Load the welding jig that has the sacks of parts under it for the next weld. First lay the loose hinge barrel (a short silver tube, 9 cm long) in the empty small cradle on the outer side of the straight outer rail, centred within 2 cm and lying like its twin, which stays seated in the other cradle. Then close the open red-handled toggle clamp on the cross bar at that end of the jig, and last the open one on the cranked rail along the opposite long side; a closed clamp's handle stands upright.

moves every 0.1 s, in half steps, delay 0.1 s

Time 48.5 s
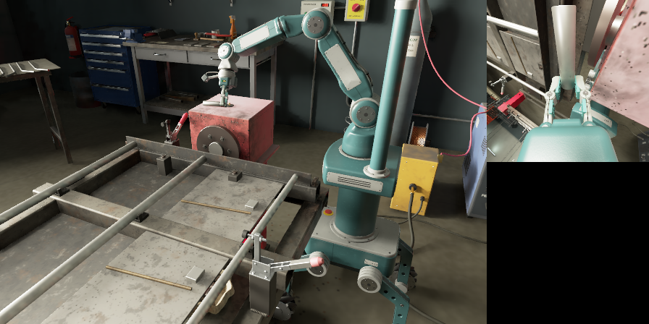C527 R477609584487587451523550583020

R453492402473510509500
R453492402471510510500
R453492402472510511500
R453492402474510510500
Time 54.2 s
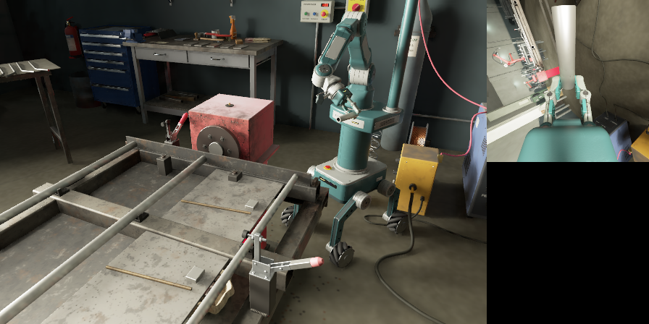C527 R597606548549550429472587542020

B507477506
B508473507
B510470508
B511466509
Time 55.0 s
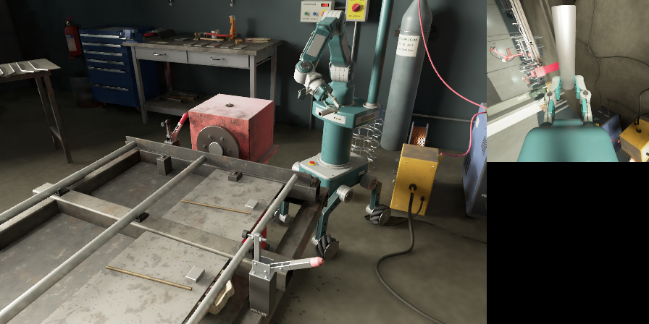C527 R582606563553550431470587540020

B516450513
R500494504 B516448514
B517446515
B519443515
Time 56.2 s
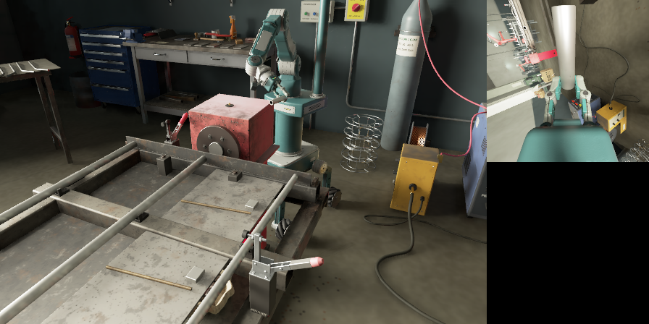C527 R538606600562550439465587535020

B524429519
B524428519
B524427520
B524426520
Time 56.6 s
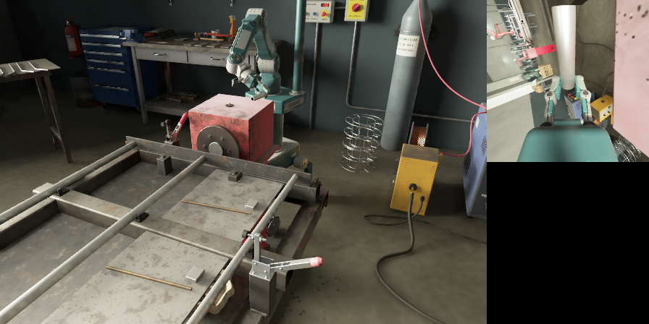C527 R519606613565550443463587533020

B524426519
B523427519
B523427520
B524427520
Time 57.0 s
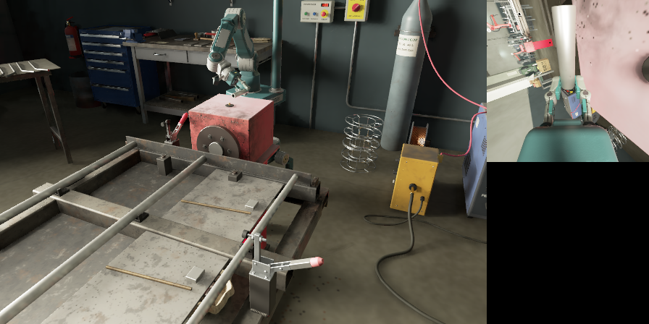C527 R498606626568550447461587531020

B524428519
B523429519
B523429519
B523430518
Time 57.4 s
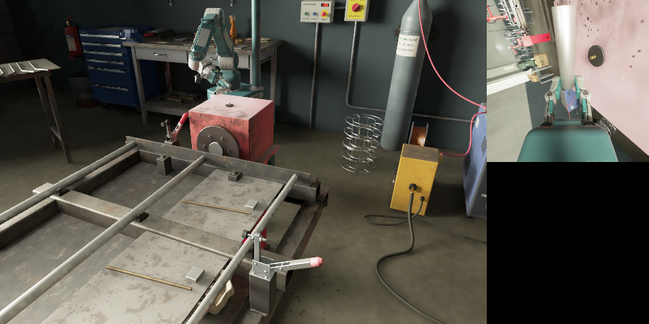C527 R477606637571550451459587529020

B522432518
B521434518
B521435517
B520437516
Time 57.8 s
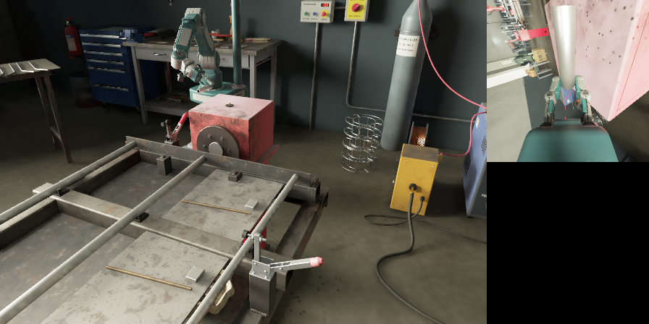C527 R457606646574550455458587527020

B520439516
B519442516
B518444515
B517446514
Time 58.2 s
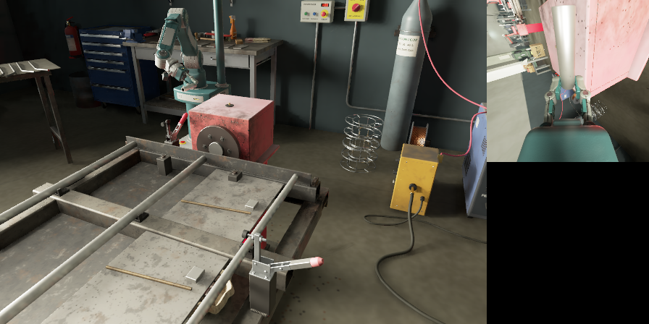C527 R439606653576550458456587524020

B516448514
B516451513
B515455512
B513458511
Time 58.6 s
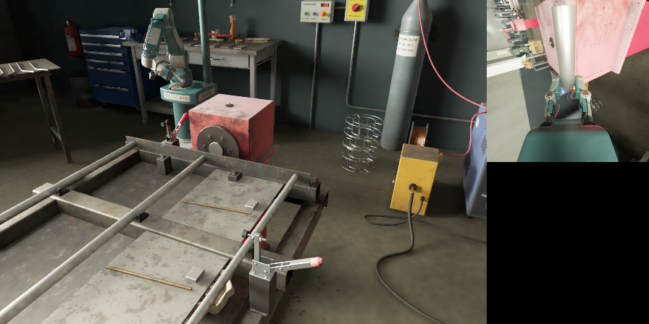C527 R423606658578550461455587523020

B512461511
B511464510
B511467509
B509470508
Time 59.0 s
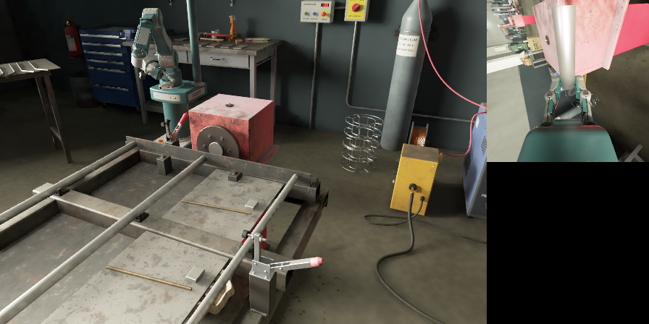C527 R411606662579550464455587521020

B508474507
B507478506
B506481505
B505485504
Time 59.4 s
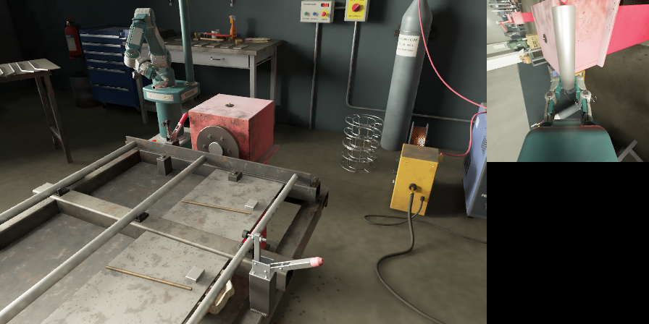C527 R403606664579550465454587520020

B503489503
B502493502
B501496501
B503499500
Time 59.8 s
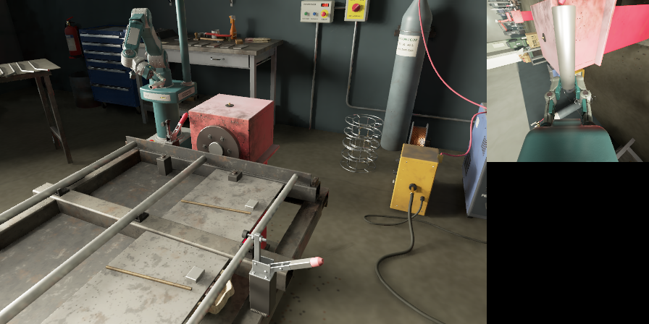C527 R400606665580550466454587520020

B508500499
B516500499
B524500500
B532500500
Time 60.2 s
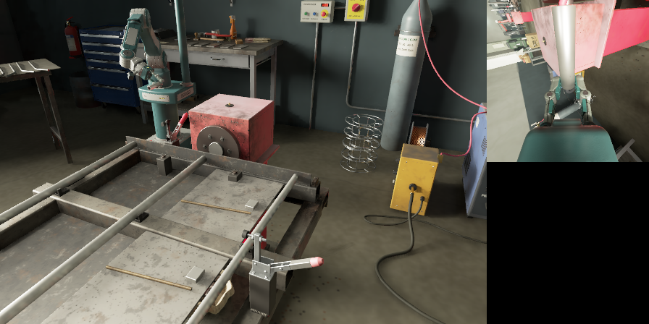C527 R398606661580550466454587520020

B539500500
B545501499
B551501499
B557501499
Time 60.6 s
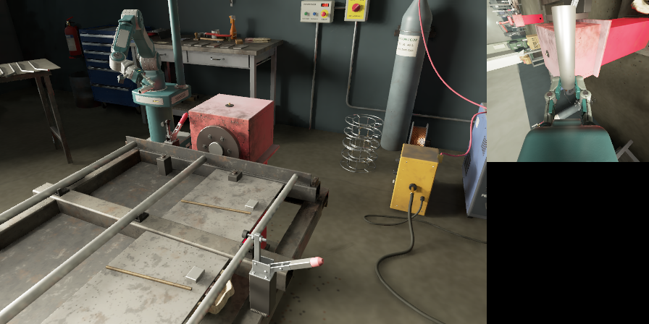C527 R391606645580550466454587520020

B562500499
B565500499
B568501499
B571501499
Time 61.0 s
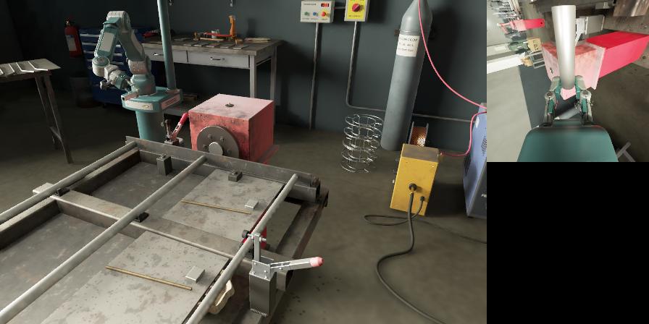C527 R380606620579550466454587520020

B572501499
B572501499
B572501499
B571500499
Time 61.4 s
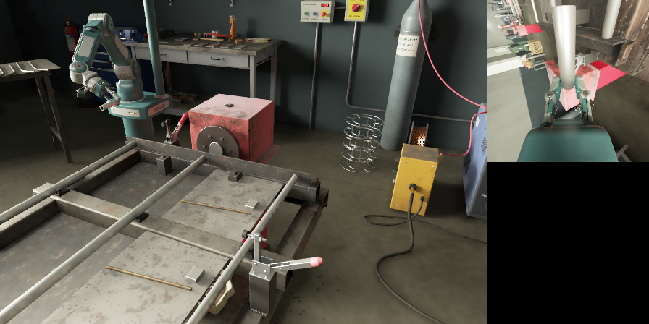C527 R368606591579550465454587520020

B568500499
B565500499
B561501499
B556501499
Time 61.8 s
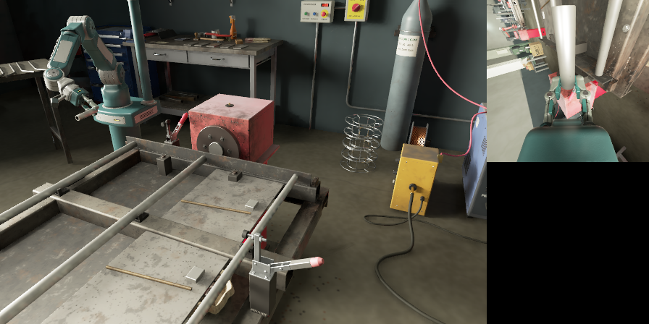C527 R356606565579550465454587521020

B550501500
B545500500
B538500499
B531500499
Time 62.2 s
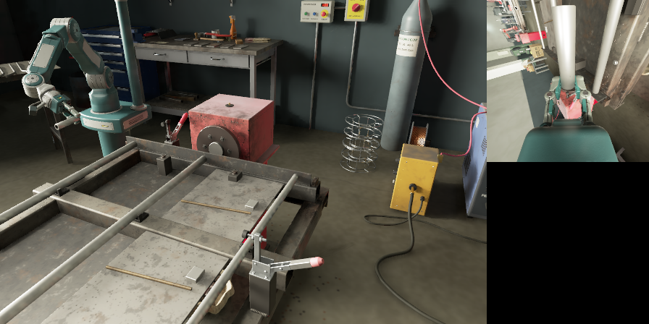C527 R347606545579550465454587521020

B523501500
B516500500
hold
hold
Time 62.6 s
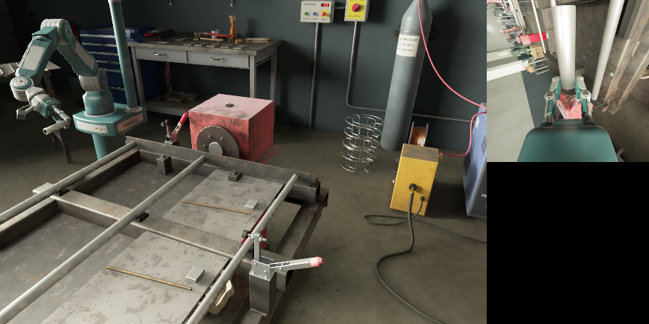C527 R343606537579550465454587521020

hold
hold
hold
R507532496
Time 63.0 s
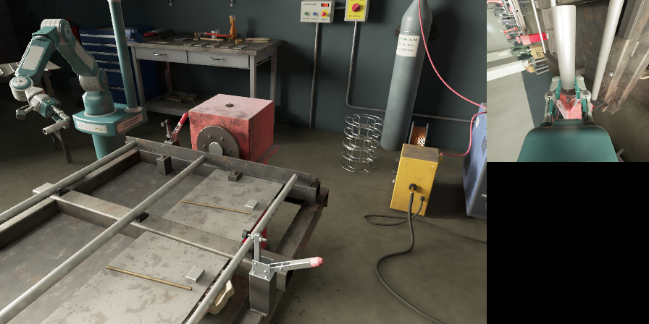C527 R343606537579550465454587521020

R516570488
R521590484500502500500
R519584485
R517584486498502501500
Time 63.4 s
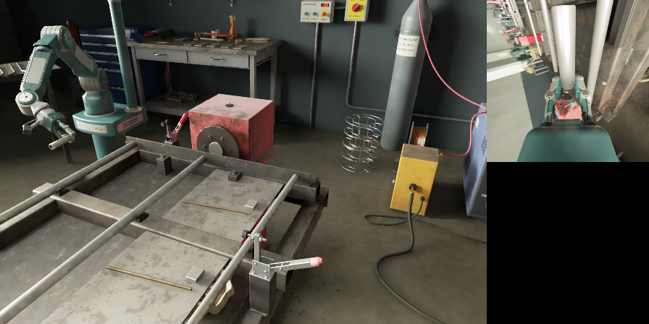C527 R347621534579550465455587521020

R515578487498502501500
R509548492
hold
R499496503
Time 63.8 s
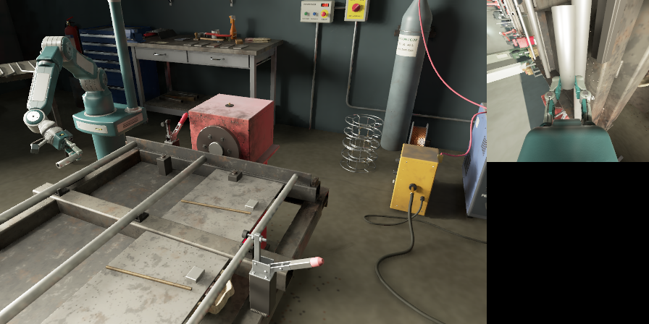C527 R350635531579550464455587521020

hold
R499498503
R500506500
R502518496
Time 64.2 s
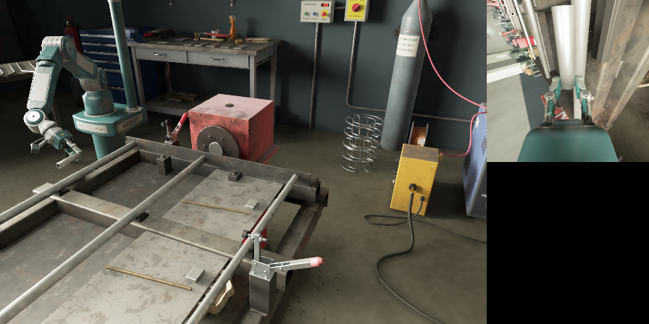C527 R350635531579550464454587521020

R505532493
R507542492497500499500
R506540494
R505532497
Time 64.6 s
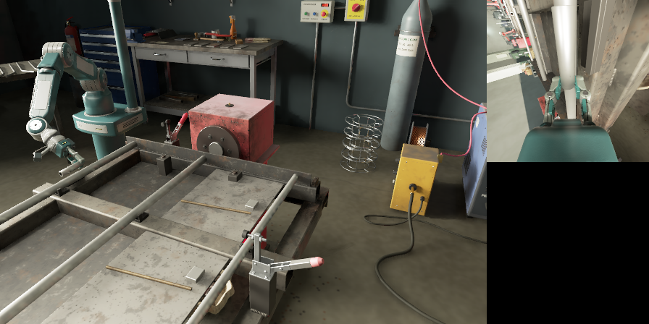C527 R351644529579550463455587520020

R503522498
R504516500
R503508501
R503510501501500502500
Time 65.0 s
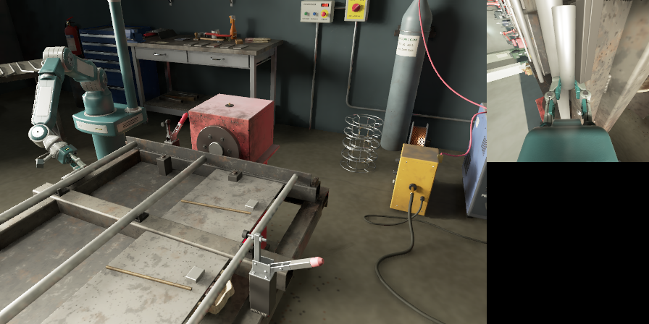C527 R352648528579549463455587520020

hold
R503510501504500502510
R502510503504500502507
R502506503
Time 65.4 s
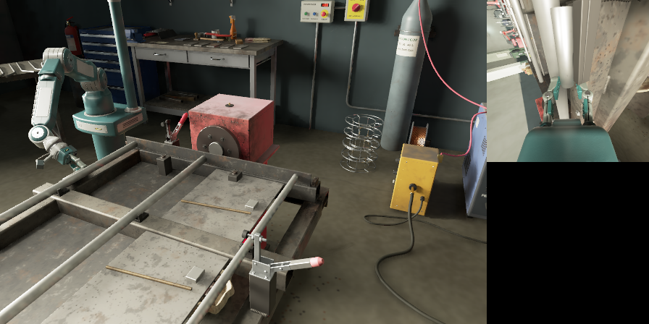C527 R352649528579549464455587520028

hold
hold
hold
R492500507
R483492514
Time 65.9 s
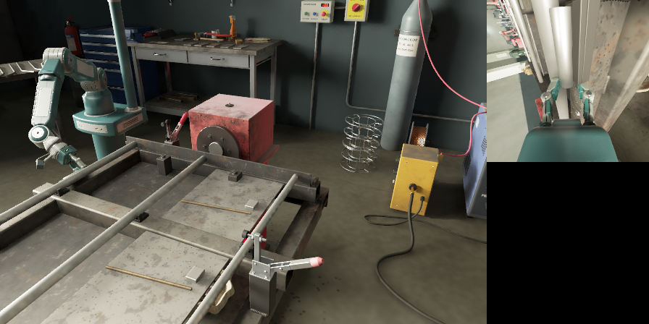C527 R352649528579549463455587520027

R472472532
R466454549
R471438565
R484434576500500500473
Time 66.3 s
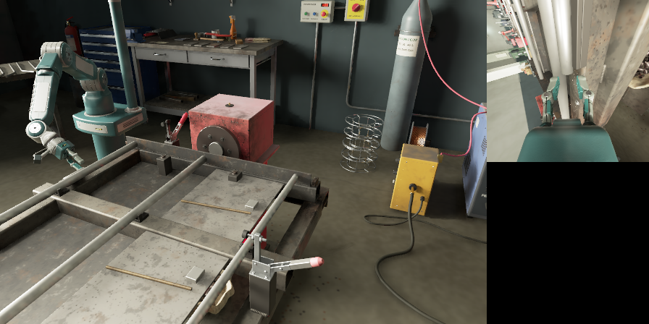C527 R347644534579550464455587520027

R509440585
R532452588
R551462589
R559468586
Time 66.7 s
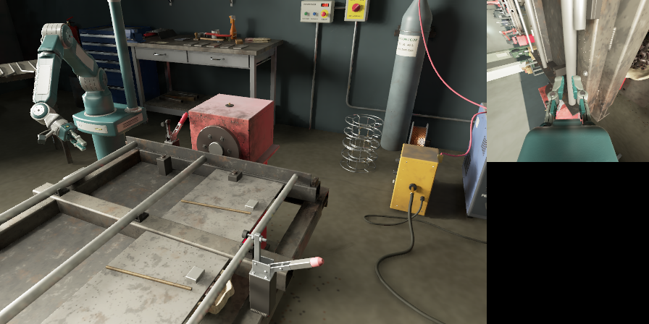C527 R348633550579550463455587520004

R561472587
R562474584
R562476584
R564476583
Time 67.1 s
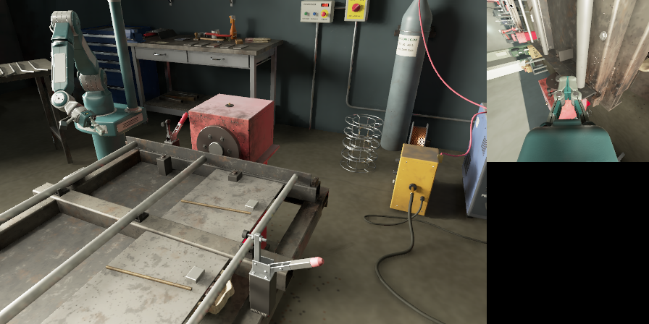C527 R362627568579549463455587520000

R566478582499494498500
R567480581498490497500
R567480581499486494500
R569480580499484491500
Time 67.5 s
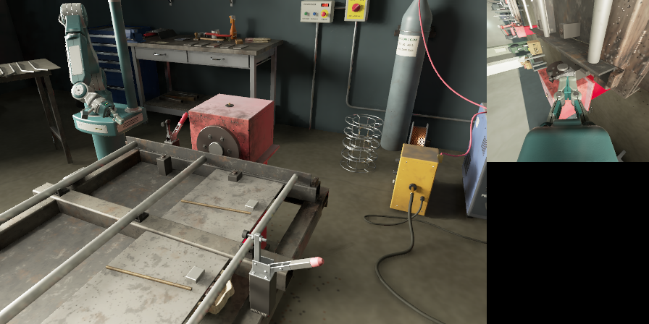C527 R376624586580548465455588518000

R570482578499482491500
R570486578498482492500
R572484578498482492500
R572486578499480491500
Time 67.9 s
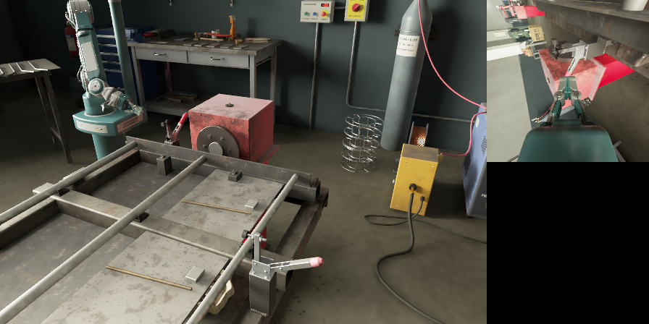C527 R391620602587543475459590512000

R571486577499480491500
R569486576498482492500
R557486564498486492500
R541490548499490494500
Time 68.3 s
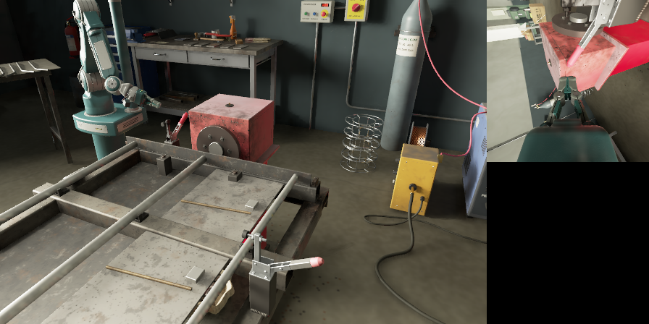C527 R407618619592538487463593506000

R522494527500494496500
hold
hold
hold
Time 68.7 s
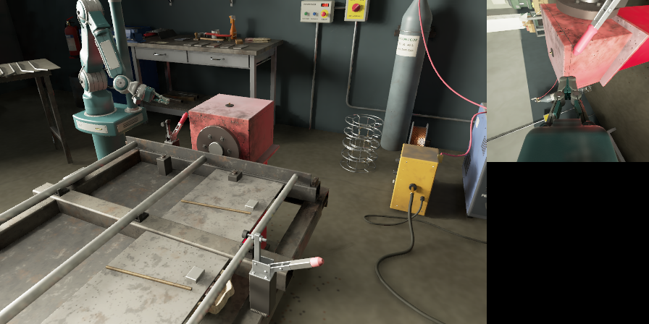C527 R413617625593535491465594504000

hold
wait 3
R505520493
R511544487
R519568480
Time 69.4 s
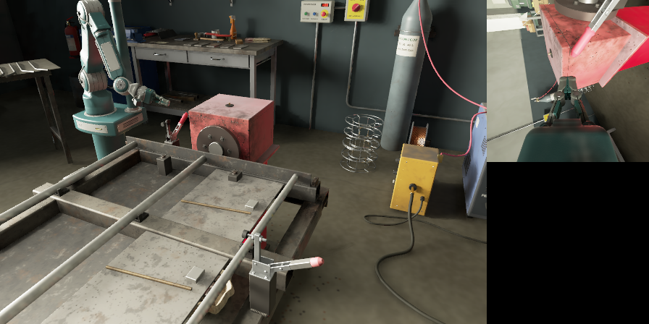C527 R414620624593535491465594504000

R527580478
R536576479
R544560484
R551540492
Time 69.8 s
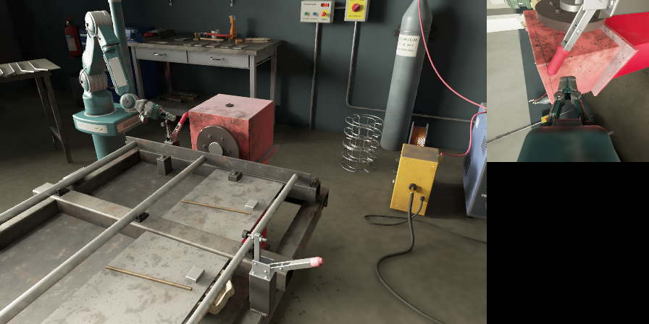C527 R421636619593535491466594504000

R553522495
R538488490
R518456487
R502438483
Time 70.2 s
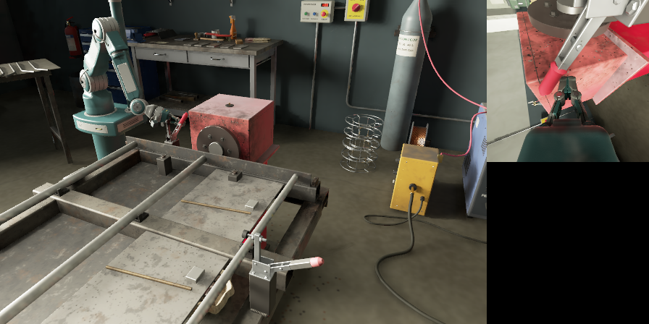C527 R430639617593535491465594504000

R498428480
R491436475
R487442469
R483452459
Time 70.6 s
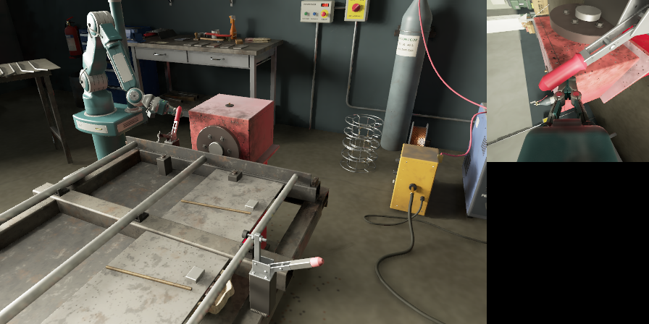C527 R429626612593535491465594504000

R480462454499500498500
R483474459
R486484467
R489490472
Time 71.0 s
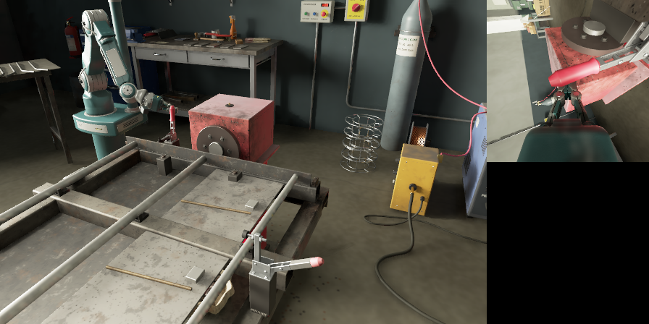C527 R426620603594534491466594503000

R489492476
R489490472
R489490472
hold
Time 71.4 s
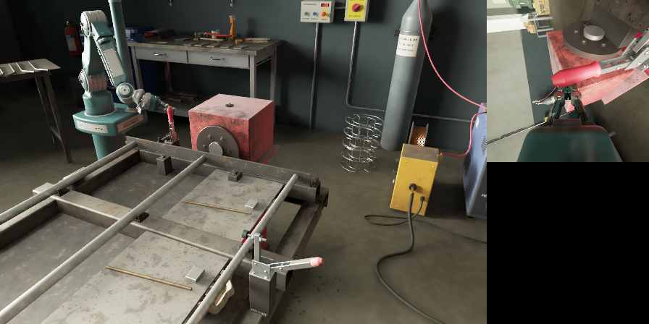C527 R424619600594535493466594503000

hold
R479486491
R463480500
R437470511
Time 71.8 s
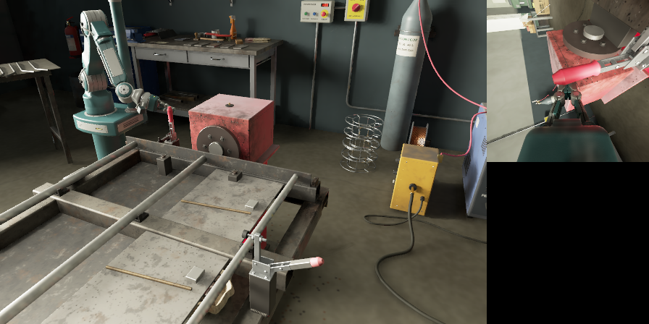C527 R423618600593535493465594503000

R418464517
R403462519
R397464508
R394470487500506500500
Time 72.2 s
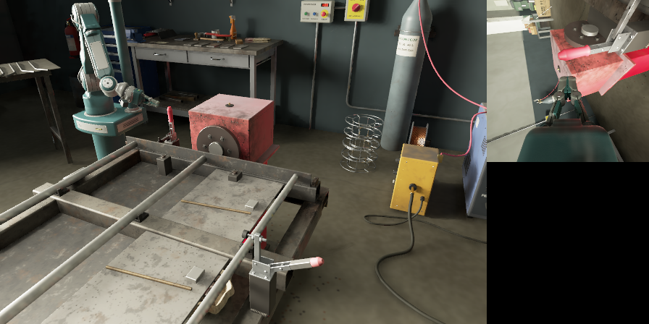C527 R405611602593534491466594503000

R398476466500512500500
R406484445500520500500
R412490431500526500500
R417492423500528500500
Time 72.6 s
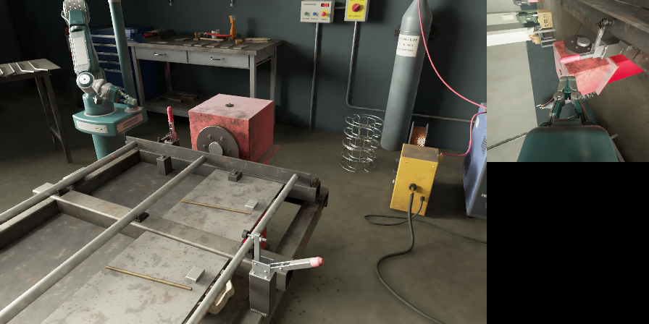C527 R384607593592534481466594507000

R419492419500528500500
R421494418500530500500
R420496417500530500500
R421496418498528501500
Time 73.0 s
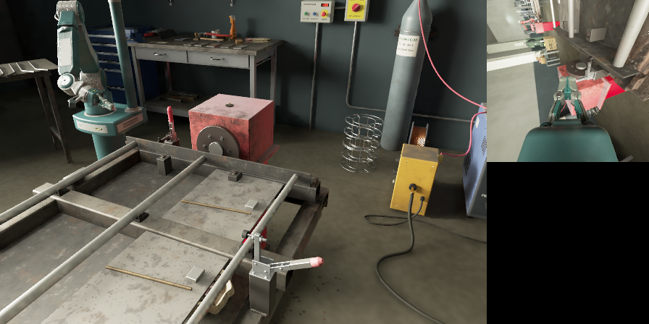C527 R367606575586534462469594514000

R421494418498528501500
R421494418500528500500
R419492419500528500500
R419494419500528500500
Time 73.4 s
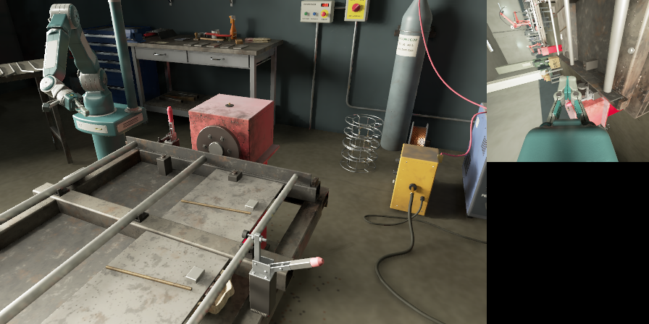C527 R350606557577535446472594520000

R423494422500528500500
R434494434498524501500
R452494452498518501500
R474496475499510498500
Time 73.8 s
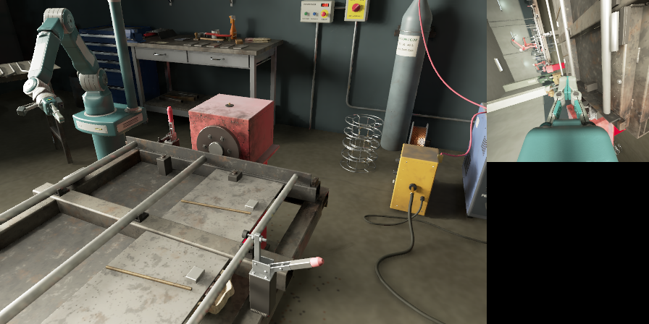C527 R335605542566534433475594524000

R492496493
R498496501500502500500
hold
hold
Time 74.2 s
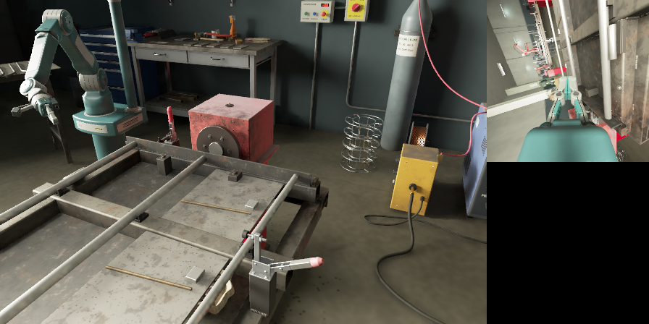C527 R333605539564534431477594525000

hold
hold
R499496505
hold
R500496504
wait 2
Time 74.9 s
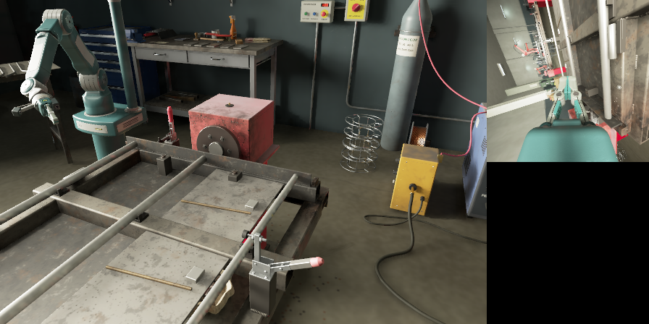C527 R333605540564534431477594525000

hold
B498500500
B494500500
B486500500
B479500501
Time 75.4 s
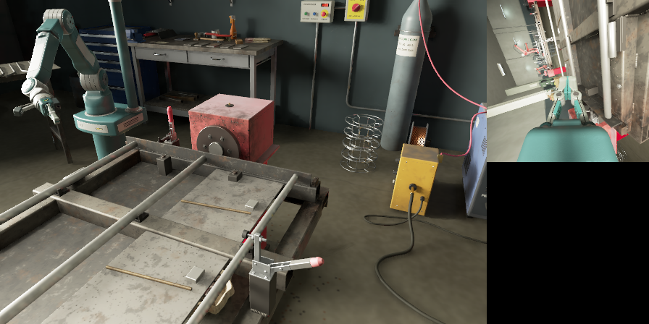C527 R334605541564534431477594525000

B471500501
B465501501
B458501501
R499496503 B453501501
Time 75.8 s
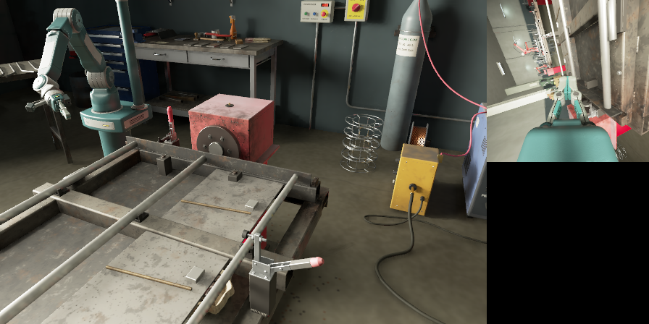C527 R340605553564534432477594525000

B447500502
B442500502
B438501502
B435501502
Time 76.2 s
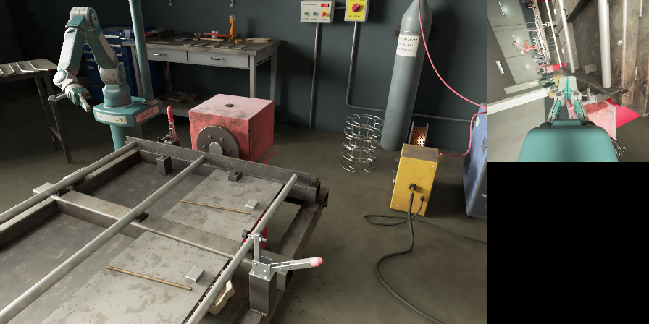C527 R350605574565534432476594525000

B431501502
B429501502
B427501502
B427501502
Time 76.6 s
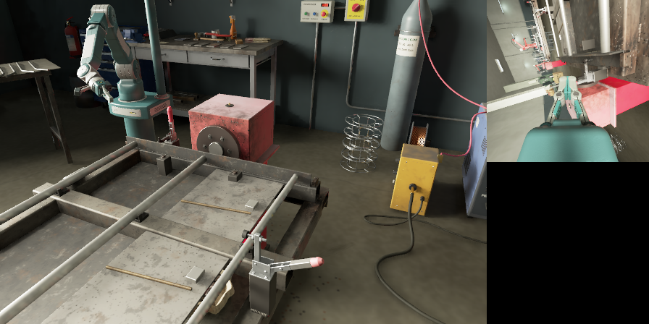C527 R364605602565534432476594525000

B426500502
B427500503
B428501503
B431501502
